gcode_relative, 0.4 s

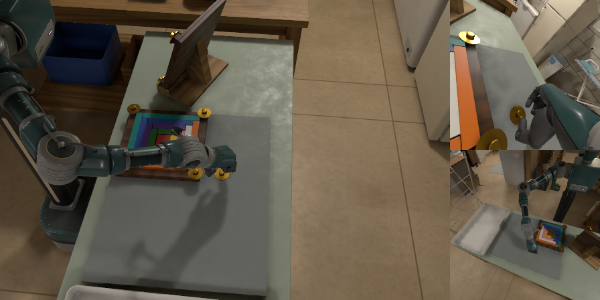R 645 -182 43, 1 0 -100, 74 67 1, 13, tips 17 27 106, 17 67 108, 7 43 74, -10 40 66, -22 40 59. Base. Camera 749 -903 1144, -7 59 -81, 99 11 -1

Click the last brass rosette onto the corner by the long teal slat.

G91 G1 X3.8 Y1.3 Z-5.5 A0.0 B0.3 C0.0 S13.4
